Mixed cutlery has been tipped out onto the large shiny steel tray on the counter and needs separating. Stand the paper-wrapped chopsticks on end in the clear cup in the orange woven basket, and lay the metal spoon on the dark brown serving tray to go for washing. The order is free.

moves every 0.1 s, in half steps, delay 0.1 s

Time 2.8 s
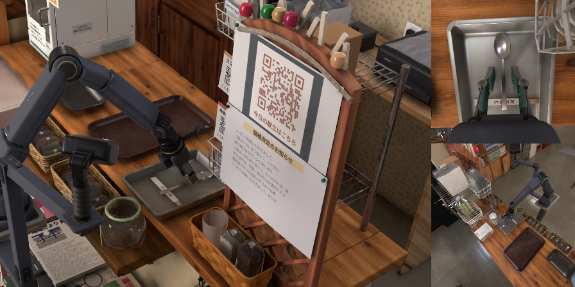C536 R501794621535590526560500420032e425694594

R500508502
R500516502500500500468
R500516500
R500514500
hold
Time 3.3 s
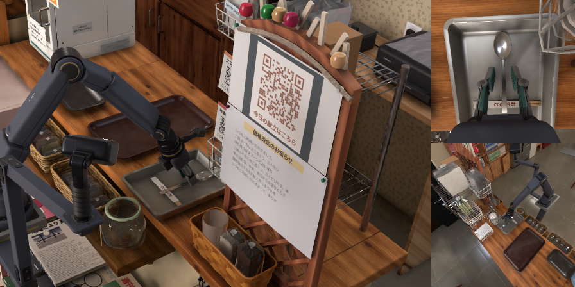C536 R501796622535590526560500420032e427695594

hold
R500500500
hold
hold
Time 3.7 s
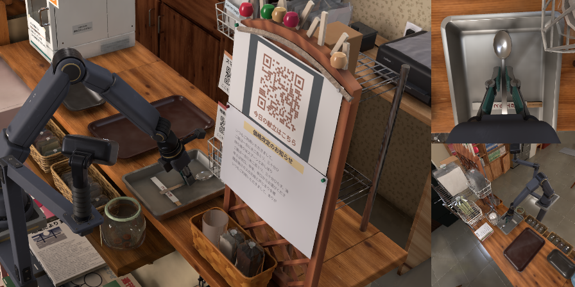C536 R501797622535590526560500420008e427695594

hold
R500482500
R498462502
R495446510
